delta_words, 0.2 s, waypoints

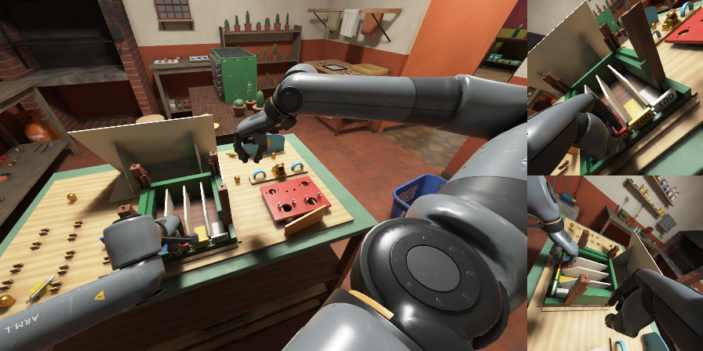R -34 308 450, -2 100 4, -96 -3 26, 13, tips 17 32 123, 25 62 125, 6 62 125, -13 41 66. L -228 489 294, 1 100 0, 27 -1 -96, 11, tips 16 -32 124, 25 -60 124, 6 -59 125, -13 -42 57. Base. Head -39 40. Camera 552, 0 64 77, 100 0 0

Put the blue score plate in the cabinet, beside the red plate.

R right 0 open 1t500500500i500500500m500500500r500500500 L right 0 open 2t500500500i500499500m500498500r500502506 B500500500
